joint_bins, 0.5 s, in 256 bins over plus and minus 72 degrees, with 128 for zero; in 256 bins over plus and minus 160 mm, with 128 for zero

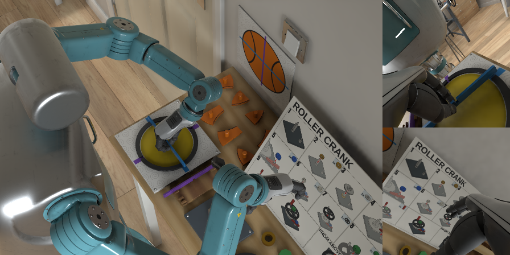R joints 41 28 -9 126 31 -115 26, 476 -263 234, 0 0 -100, 100 0 0, 96, tips 15 -12 123, 21 106 124, 4 106 125. L joints 61 20 -76 85 96 -101 -105, 338 87 34, -7 2 -100, 98 18 -7, 0, tips 15 -39 124, 20 -54 125, 4 -54 125. Torso joints 330. Camera 130 -782 1576, 16 49 -86, 93 -37 -4

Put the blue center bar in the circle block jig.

128 128 128 128 128 128 128 255 128 128 128 128 128 128 128 128 128 127 128 127 126 127 129 126 0 128 128 128 128 128 128 128 128 128 128
